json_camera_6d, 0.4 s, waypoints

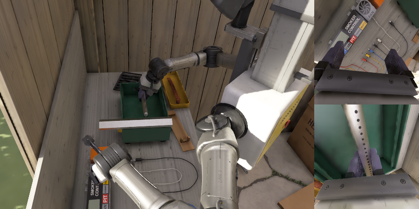R -69 -47 1298, -44 71 55, -89 -25 -39, 21. L -150 209 830, -20 36 91, 81 -46 36, 94. Base. Camera 965, 6 -74 -66
{"right": {"position": [-0.069, -0.047, 1.298], "rotation": [0.135, 0.663, -0.737, -0.887, -0.251, -0.388], "gripper": 0.021}, "left": {"position": [-0.150, 0.209, 0.830], "rotation": [-0.554, -0.808, 0.201, 0.809, -0.465, 0.361], "gripper": 0.094}, "base": [0.000, 0.000, 0.000]}

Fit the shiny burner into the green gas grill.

{"right": {"position": [-0.072, -0.004, 1.318], "rotation": [0.135, 0.664, -0.735, -0.885, -0.253, -0.391], "gripper": 0.000}, "left": {"position": [-0.150, 0.209, 0.830], "rotation": [-0.554, -0.808, 0.201, 0.809, -0.465, 0.360], "gripper": 0.094}, "base": [0.000, 0.000, 0.000]}
